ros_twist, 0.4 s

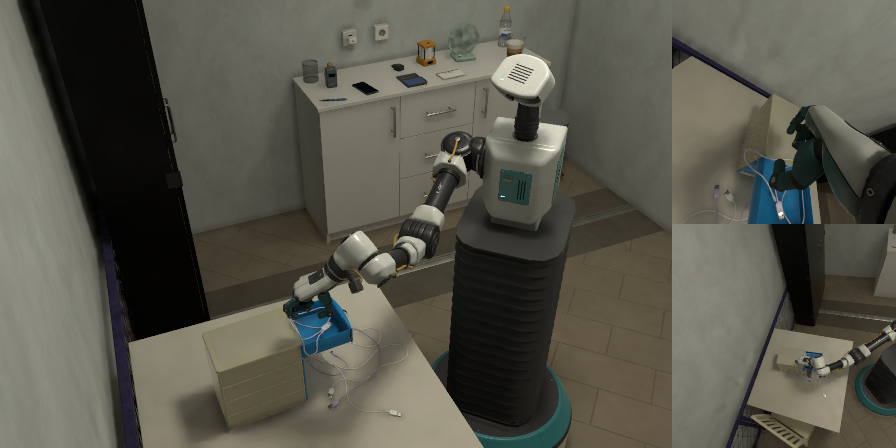R 698 -353 314, 8 -11 -99, 55 -82 14, 27, tips 16 17 106, 16 76 107, 7 43 74, -10 40 66, -21 39 60. Camera 1717 260 1415, -73 -37 -57, -42 90 -5

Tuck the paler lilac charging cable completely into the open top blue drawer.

twist: {linear: {x: 0.013, y: -0.002, z: -0.087}, angular: {x: 0.01, y: 0.02, z: 0.02}}
gripper: {position: 0.030}
thumb: {thumb_x: 0.000, thumb_y: -0.005, thumb_z: 0.003}
index: {index_x: 0.000, index_y: 0.004, index_z: -0.001}
middle: {middle_x: 0.000, middle_y: 0.000, middle_z: 0.000}
ring: {ring_x: 0.000, ring_y: 0.000, ring_z: 0.000}
little: {little_x: 0.000, little_y: 0.000, little_z: 0.000}
